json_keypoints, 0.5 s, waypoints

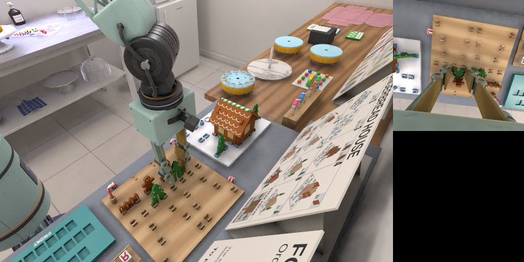R 424 -537 977, 0 0 -100, -100 0 0, 41. Base. Camera 178 -880 1494, 52 53 -67, 67 -74 -6
{"arm": {"points": [423.3, -536.9, 1097.0, 454.0, -536.8, 977.1, 393.4, -536.8, 976.9]}, "base": [0.0, 0.0, 0.000]}

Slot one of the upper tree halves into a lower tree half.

{"arm": {"points": [541.9, -542.6, 1179.2, 568.0, -530.1, 1059.1, 514.8, -555.5, 1059.4]}, "base": [0.2, 0.0, 0.000]}
